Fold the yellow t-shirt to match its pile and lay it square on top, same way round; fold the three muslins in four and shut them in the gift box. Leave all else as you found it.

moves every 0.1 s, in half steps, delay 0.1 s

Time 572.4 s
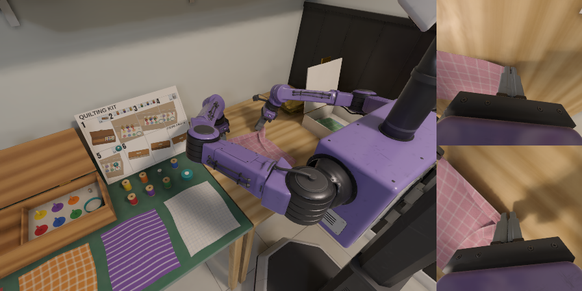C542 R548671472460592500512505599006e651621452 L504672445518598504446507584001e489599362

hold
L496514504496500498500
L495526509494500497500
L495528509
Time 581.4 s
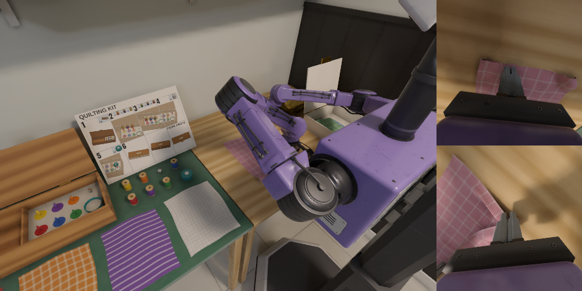C542 R548671472460592500512505599006e651621452 L570678412501600501416502446001e512572377

L498468498498500504500
L496464496
L496470496
hold
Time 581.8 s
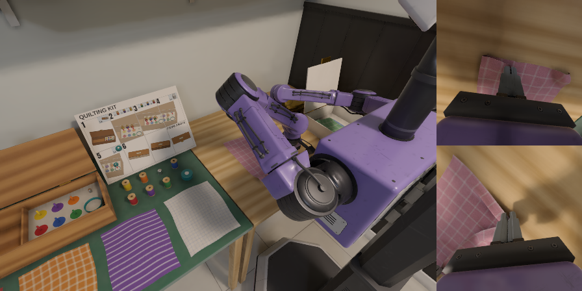C542 R548671472460592500512505599006e651621452 L570673412500600500416500446001e513569376

hold
hold
hold
R494494497502504502500 L498490498
R487486491502506504500 L494480497e487494489
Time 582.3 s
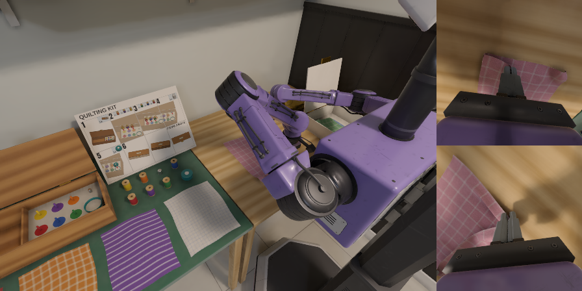C542 R548671472460592500512505599006e651621452 L570672412500600500416500446001e513568375

R479482488504510504500 L491472493
R476480486504510504500 L489472491
R474480485504510504500 L487476489
R474480487504510504500 L487478489
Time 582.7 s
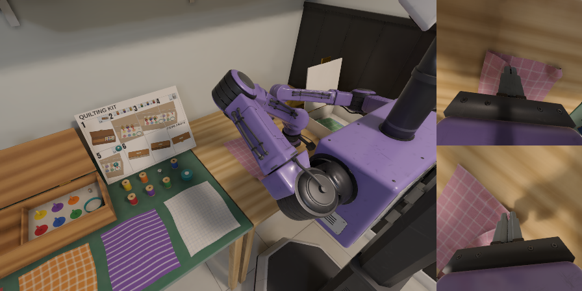C542 R545669470459591504517504598006e650620452 L568668411500600500416500446001e511566373

R474480487504512504500 L485478490
R474482487504512504500 L483480488
R474484485504512504500 L480482486
R472484483504510504500 L478482484
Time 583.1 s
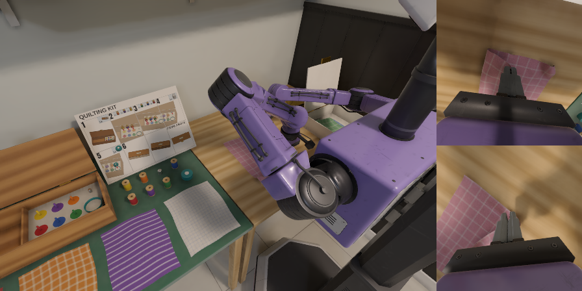C542 R541666468457590509523502597006e648619453 L566664409500600500416500446001e508563370

R472484483504510504500e476502499 L476484482
R472484485502510502500 L476484482
R472486485502512502500 L474488483
R470486485500512500500 L474490483e475498474
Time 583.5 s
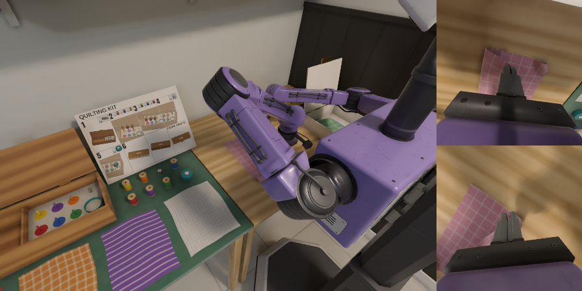C542 R537663466457589513528500596006e645618453 L562662406500600500416500446001e505561366

R470486483500510500500 L474494483
R468486481500510500500 L476496482
R468486481500510500500 L476500482
R468488481500510500500 L476504482
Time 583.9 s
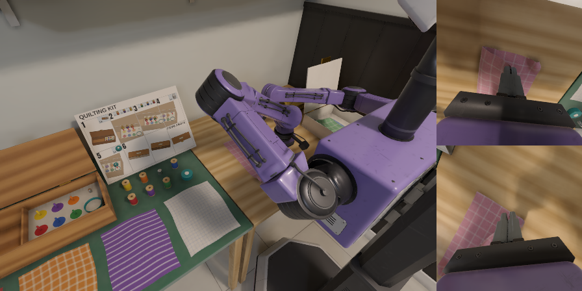C542 R532661463457589515534500594006e640617452 L558661404500600500416500446001e502561362

R468490483500510500500 L476506484
R468490481502510500500e463498492 L476510484
R466494482502510500500 L476512484
R464496480500510502500 L476514482
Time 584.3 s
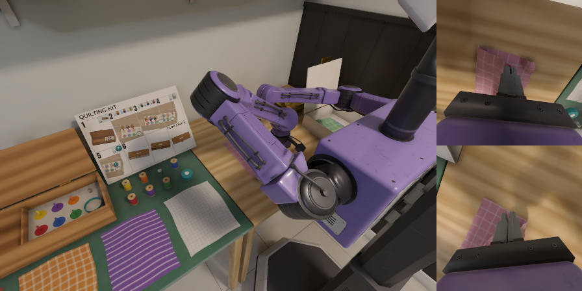C542 R527660460458589518539500592006e634616452 L554662401500600500416500446001e499561359

R462502480500508502500 L476516482
R461508478500506502500 L476516484e480512486
R459516478502506502500 L478516486
R457522476e460512480 L480518486
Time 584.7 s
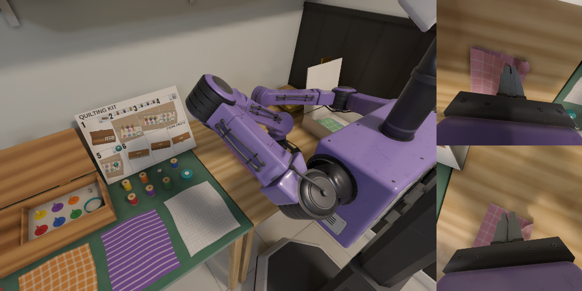C542 R521660457459589520543500590006e628616450 L551664399500600500416500446001e496561357

R457526476500504502500e459514478 L480520486
R457532478500504502500e459516476 L480520486
R457538478e461516476 L483522488
R462542480e461516476 L483522490
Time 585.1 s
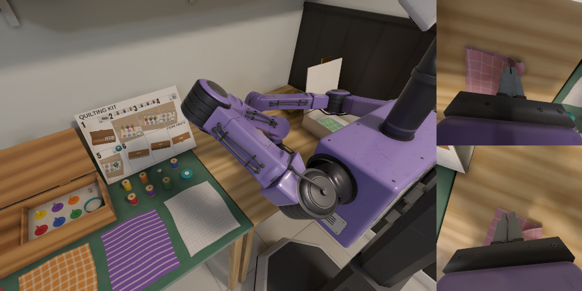C542 R513665453458589521545500589006e620618446 L547668396500600500416500446001e493564355

R472532485
L494508497
R494506497
hold
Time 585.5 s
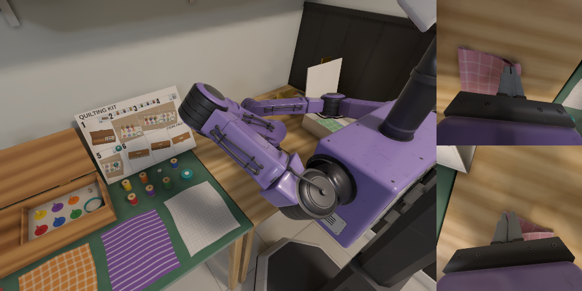C542 R510669451458588521546500589006e617619444 L546670396500600500416500446001e493565354

hold
hold
hold
R494504499504502498500 L496502496
R488506497508502497500 L493504495
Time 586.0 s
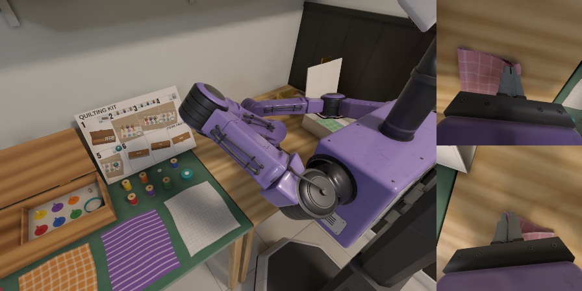C542 R509669451458588521546500589006e616620443 L546670395500600500416500446001e493565354

R481512496512504495500 L489508491
R479514494513504495500 L489508491
R481516496513504495500 L489510491
R483516496513504495500 L491510493
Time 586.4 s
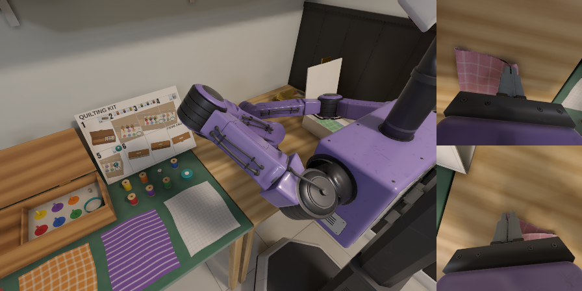C542 R507671451461588527547494588006e613619441 L544671394500600500416500446001e492565353

R486518498513504495500 L491512493
R488518497513504495500 L491512493
R492514497
R496508498506502497500
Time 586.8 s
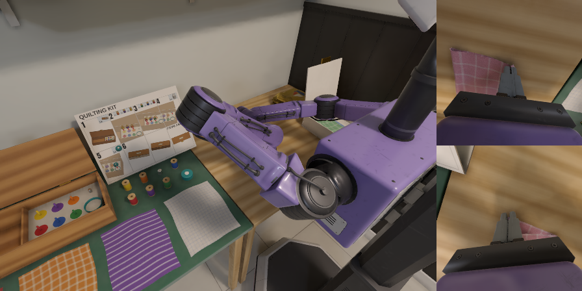C542 R504674450464587534549486586006e608619438 L543673393500600500416500446001e491566353

hold
hold
hold
R507486505500506500500e504498504 L504490504
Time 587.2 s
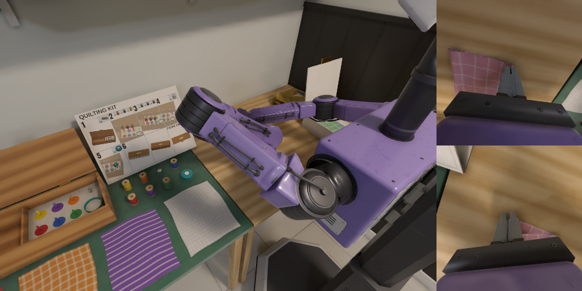C542 R504675450465587536549485586006e606619437 L542673393500600500416500446001e491566352

R515472512500512500500e509494509 L507480505
R524460518500518500500e511490513 L511470507
R528456519500520500500e514488515 L513466509
R530458521500520500500 L513466509
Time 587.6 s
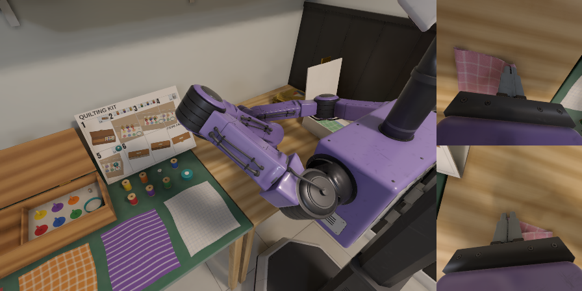C542 R506671452467587537554485583006e608618438 L543670394500600500416500446001e491565352

R530460521500520500500 L515468510
R533464523500520498500 L515468510
R535466522500520498500 L515470512e506490499
R537470524500520498500 L517470512
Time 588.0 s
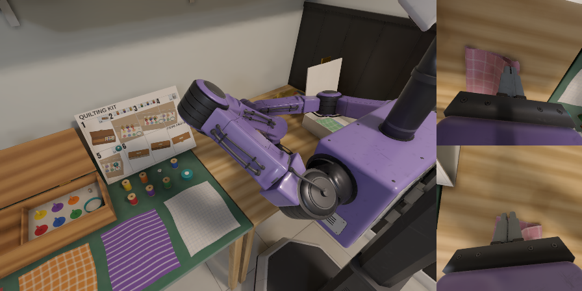C542 R511664455472587541563485576006e610616441 L546665395499600500416500446001e493562352

R537470524500520500500 L517472512
R537472526500520500500e522492516 L519472512
R539474526500520500500e520496514 L522472514
R543478528500522500500 L522474514
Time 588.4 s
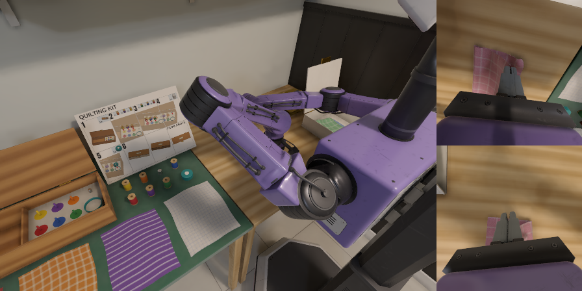C542 R517660459476587543571485569006e613613444 L548661397500600500416500446001e494560352

R541480528500520500500 L522476514
R530486521 L515482510
R517492512500508498500
L504496502500500498500
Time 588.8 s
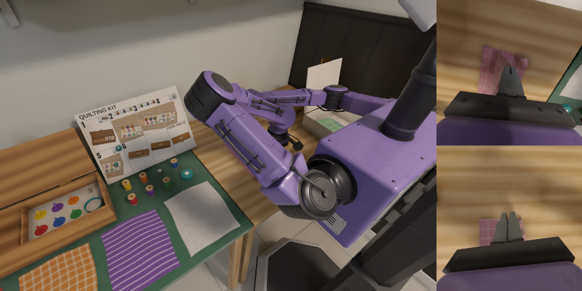C542 R523657463480587545577485562006e617612446 L552657399499600500416500446001e497558354

hold
L500500500
hold
hold
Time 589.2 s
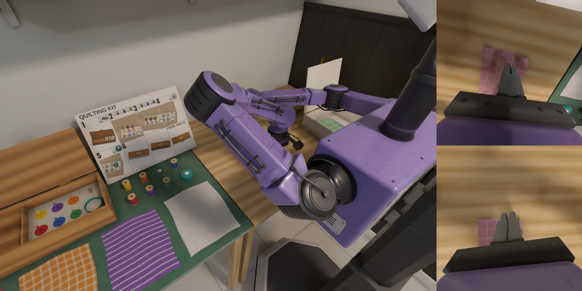C542 R523657463481587546578484561006e617612446 L552657400500600500416500446001e496558353

R511494505498498504500 L509494505
R521490510495496507500 L515488512
R532488517493494509500e551506523 L522482518
R538488518491494509500e557508522 L526482521
R540492520491494509500e556510520 L528482521
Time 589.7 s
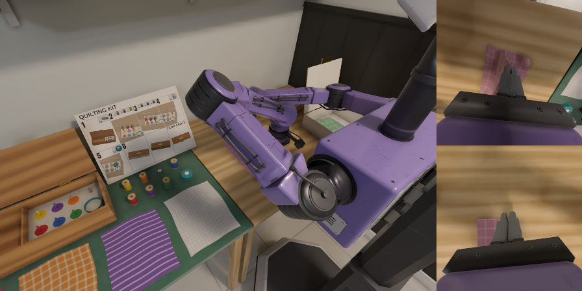C542 R525656464478587544577488563006e621612448 L553655401500600500416500446001e498558355

R540494518491494509500e558510518 L526484519
R542498518493494507500 L526486519
R544500519493494507500 L528488519e520500522
R546502519493494507500 L530490521e520500522
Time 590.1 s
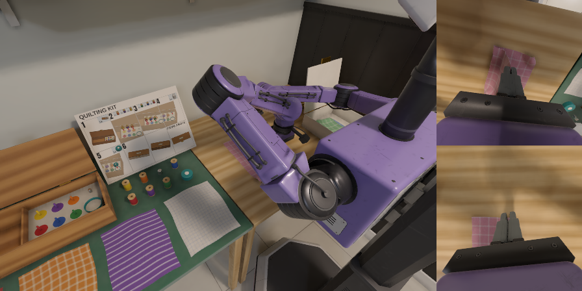C542 R532654467473588539575494566006e630614451 L558653404500600500416500446001e501556358

R546506519493496507500 L530492519e520502522
R534504514 L522494514e516500514
Le509500509
hold
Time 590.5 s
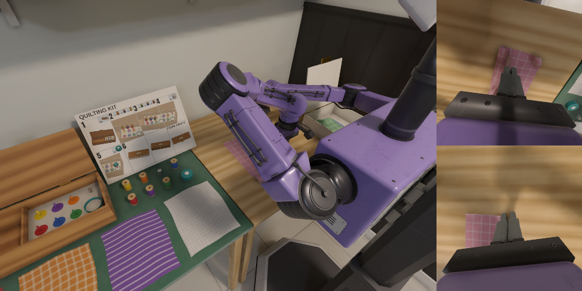C542 R539655470468588535574500568006e640615453 L562651407500600500416500446001e504556361

L500500500
hold
hold
hold
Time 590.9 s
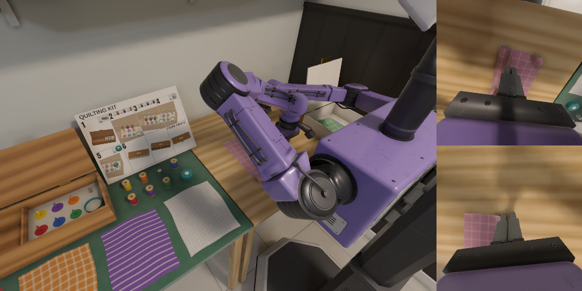C542 R539655470468588534574500568006e641615453 L563651407500600500416500446001e505556361

hold
hold
R485504492496498500500 L485502492
R470510483492496501500 L474506483
R457514476490496501500 L461510474
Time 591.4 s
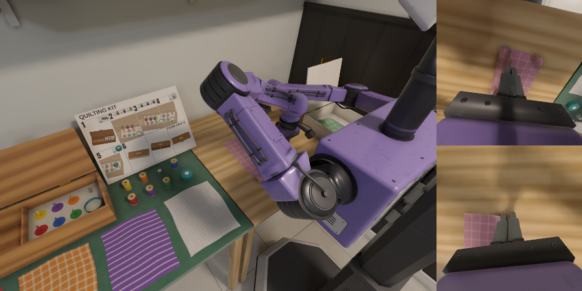C542 R539655470468588534573500568006e640615453 L562651407500600500416500446001e504556361

R453518473488496501500e461512490 L457512470e469506469
R455518473488496501500e461514488 L459514472e469508469
R457520474488494503500 L461518472e471512473
R459522476488494503500 L463520474e473510475
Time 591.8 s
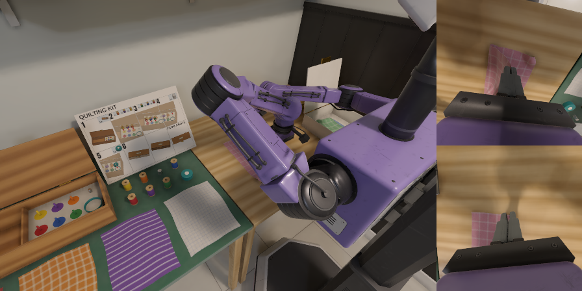C542 R532658467467590528572504569006e634616452 L556653403501600500416501446001e500557356

R459524476486496503500 L463524474e473512477
R459524476486496501500 L465528474e476514478
R459526478486496501500 L465532474e476516480
R461528478486496501500 L467534475e478516482
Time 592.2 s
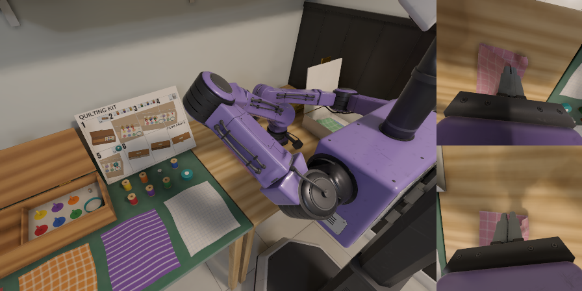C542 R526661463466592521570510571006e629618450 L550657399500600500416500446001e495559352

R464530480486496501500 L469536477e480518486
R466532480486496501500 L472538479e483518490
R466534480486496501500 L474540481e483520492
R468534481486496501500 L476540482e485520496
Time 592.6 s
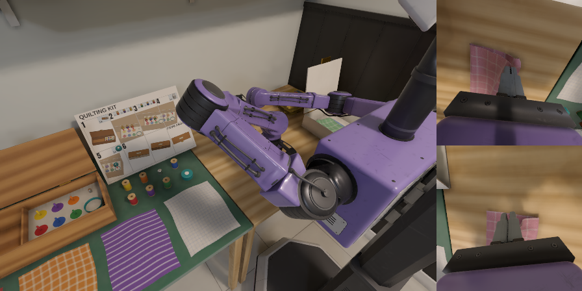C542 R520666460465593513568516571006e623620447 L545662395500600500416500446001e492561350

R470536483486498501500 L478542482e485520496
R472538483486498501500 L480546484e488524501
R474538483486498501500 L484546486e488524503
R481526488 L489534489e492520505
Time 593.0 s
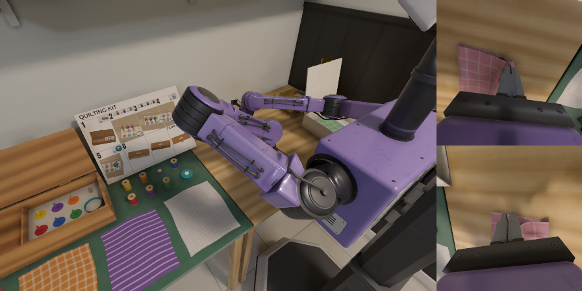C542 R515672457464593505567522571006e618622444 L542669393500600500416500446001e489565349

Le496510502
hold
hold
hold
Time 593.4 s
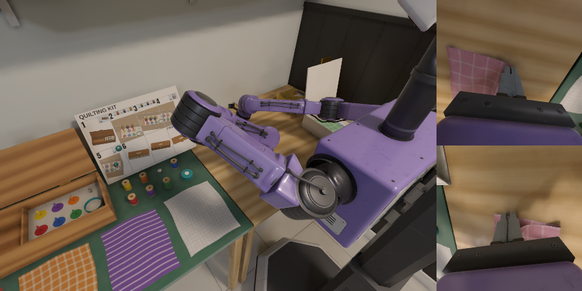C542 R513675455464593501566525571006e615623442 L540673392500600500416500446001e488567350

R500500500
R500502500500500500528 L498500500500500500527
hold
hold
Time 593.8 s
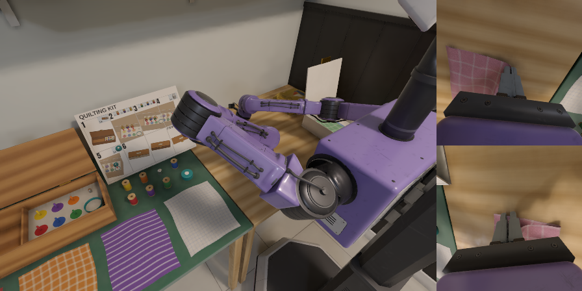C542 R513675455464593501566525571020e615623442 L540673391500600500416500446004e489567350

hold
hold
hold
R498496500 L502496500
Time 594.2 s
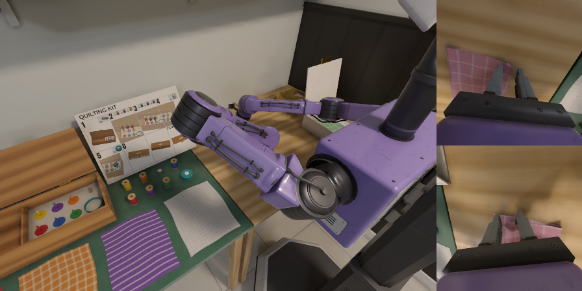C542 R513675455464593501566525571034e615623442 L540673392500600500416500446028e488567349

R496492504 L502490500
R493482507 L500482500
R491472511 L498474498
R493460511 L496462498
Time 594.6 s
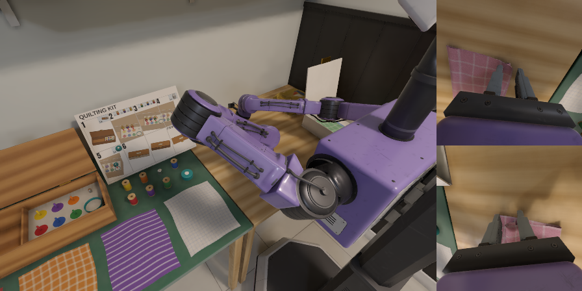C542 R512674456464593501566525571034e615622441 L540672391500600500416500446028e489566349

R497448506 L496450496e496478466
R504434500 L496434496e496472458
R511420493e512474517 L496420496e497470450
R515426490e514476515 L496426496e499472454
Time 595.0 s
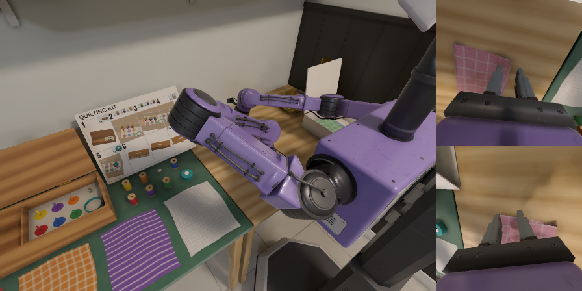C542 R511667457464593501566525571034e614619442 L539665391500600500416500446028e488563344

R511450493 L498450498
hold
R502494500
hold
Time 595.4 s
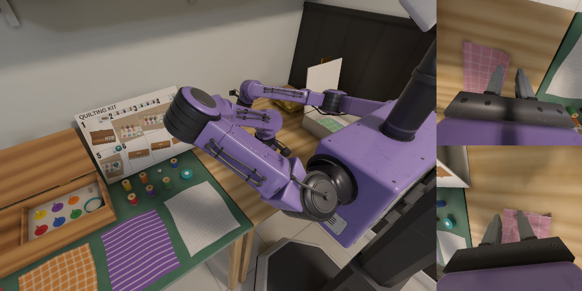C542 R513658455464593501566525571034e616616445 L539656391500600500416500446028e488559338

hold
R512494483500514496510 L491492493
R523488467499528492500 L483484488
R533484454499542488500 L472478483
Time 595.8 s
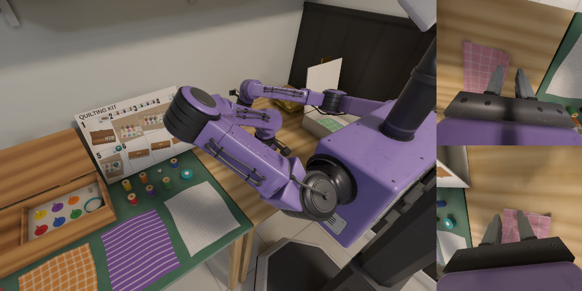C542 R513658455464593501567525570043e616616445 L539656391500600500416500446028e488559338

R537482450499546486500e509482509 L470476481
R539486448499548486500e505482508 L468476481
R539488448497548486500e498482504 L468476481
R539490448497550486500e496476504 L468478481
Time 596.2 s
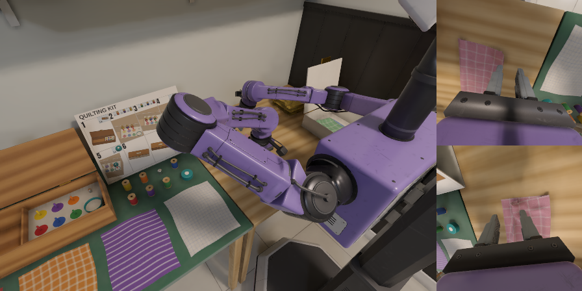C542 R519655448471595508583521552044e618613446 L534652388500600500416501446028e486559331

R541492447497550486500e494476503 L468478481
R540494445497550488500 L468478481
R540498443495548490500 L468478481
R540500445491548493500 L468480481
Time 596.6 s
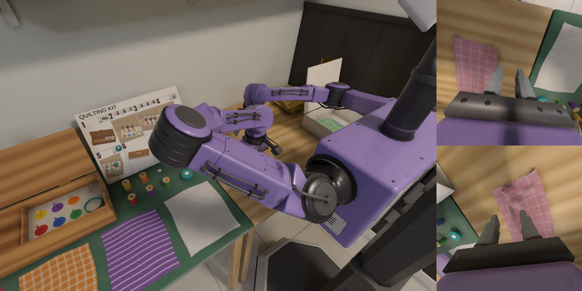C542 R525654440480597513595515528044e618609447 L529648385500600500416501446028e484560322

R540502443489550495500e503480506 L468480481e491516453
R540502445489550495500e505482506 L468482481e491520453
R540504443491550495500e502482504 L468482481e491522455
R540502443491548495500e502478504 L466484482e493522454
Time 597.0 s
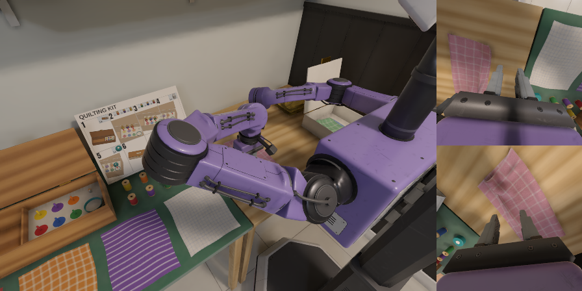C542 R531654431487598513599513501044e618606448 L524645382501600500416501446028e482562314

R540502443491548495500e502476504 L464484482e495522454
R542504443489550495500e502476504 L464484482e497522456
R542504443490550497500e502476504 L466484482e497524456
R542504443490550497500e502478504 L466484482e498526458
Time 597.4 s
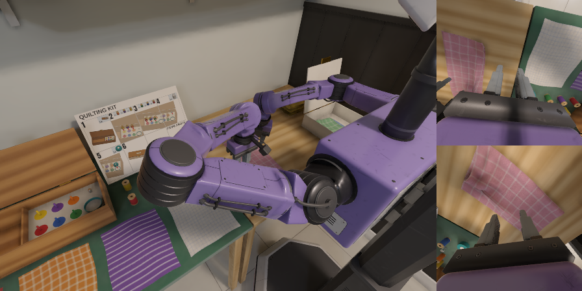C542 R537654422492599511596510474044e619602449 L519643379501600500416501446028e481566307

R540504443492548499500e502478502 L466484482e498528458
R540508443494548499500e502482502 L464484480e500530460
R540512441494548501500 L464484482e498534462
R540518443494550503500 L464486480e496544462
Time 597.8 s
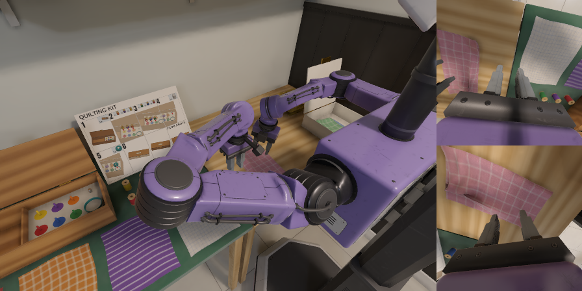C542 R544655413496600508586508449044e620599449 L513640376501600500416501446028e481571300

R538522444494550505500 L464488482e494552466
R537526448496550504500 L464488482e494558466
R535532448496548504500 L462488482e497558470
R531546452498546502500 L462488480
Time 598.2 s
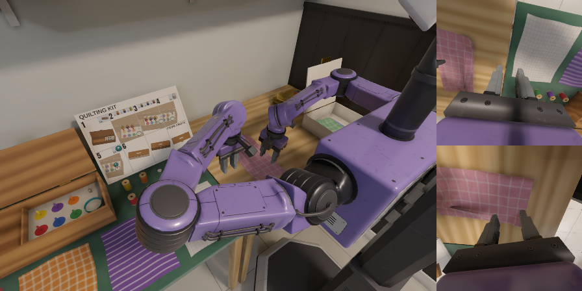C542 R551659403496600507567508426044e620597450 L507638373501600500416501446028e480581293

R528558459498540502500 L464490482
R519550472498528500500 L474494487
R512530483498516500500 L485496494
hold
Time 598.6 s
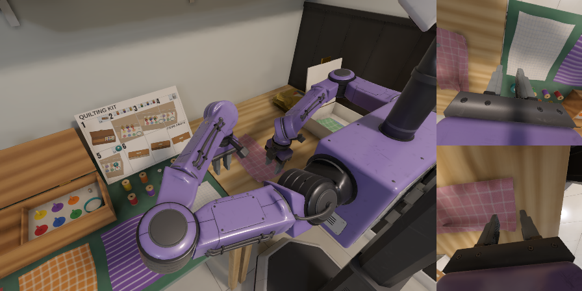C542 R555667397496600507550508414044e618599449 L501636370501600500416501446028e480587289

hold
hold
hold
R498524504e502520500
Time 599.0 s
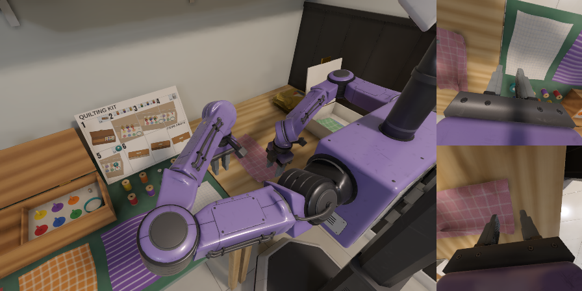C542 R555667397496600507548508413044e618599449 L501636370500600500416500446028e480587289

R497546506e502538498
R497560506
R498554502
R500540500
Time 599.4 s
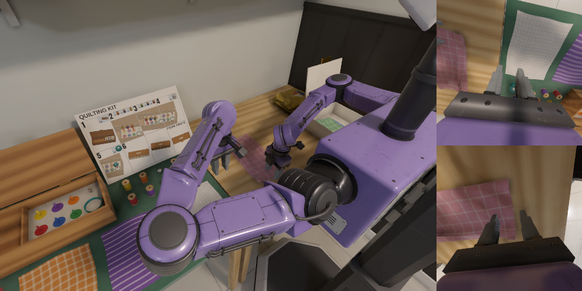C542 R554674397496600507548508413044e618603448 L501636370500600500416500446028e480586289

R500526500
R502516500
hold
L500500500
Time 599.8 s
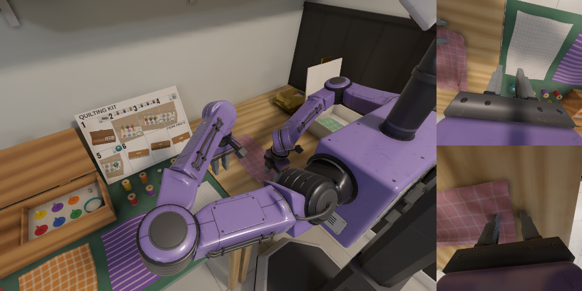C542 R554678397496600507548508413043e618606448 L501636370500600500416500446028e480586289

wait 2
R498506504502500500494
R497506508
R495506511
R492506517502500502494
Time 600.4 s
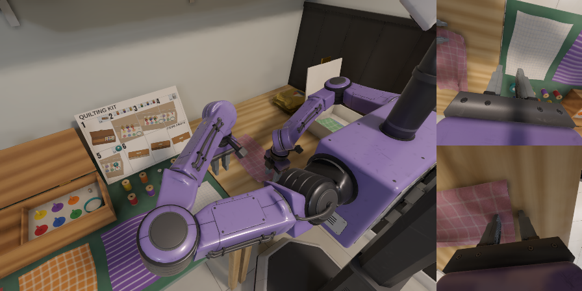C542 R555678397497600506548507413038e618606448 L501636370500600500416500446028e480586289

R490506521
R490506521502500502494
R490506521
R490504519502500502494
